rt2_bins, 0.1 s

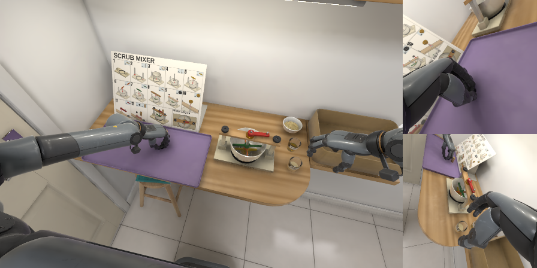R 490 -291 194, 0 0 -100, 62 79 0, 62, tips 16 7 124, 27 86 125, 6 86 124, -13 40 67. L 547 274 21, 2 -2 -100, -73 69 -3, 10, tips 17 -33 123, 25 -59 125, 6 -59 124, -13 -40 60. Base. Head 11 53. Camera 123 15 716, 59 12 -80, 20 -98 0

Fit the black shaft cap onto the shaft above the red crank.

0 128 128 128 128 128 128 91 128 128 128 128 128 128 128 128 128 128 128 128 128 128 135 128 128 128 255 128 128 128 128 128 128 128 128 128 128 128 128 128 128 128 128 128
